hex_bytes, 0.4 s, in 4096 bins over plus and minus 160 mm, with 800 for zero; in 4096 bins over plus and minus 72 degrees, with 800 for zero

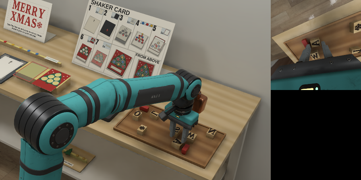R 195 1066 1177, 0 100 0, -78 0 62, 38. Camera 1923, 2 59 80, 100 -4 0

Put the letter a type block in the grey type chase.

7F57FB8AE800800800E92
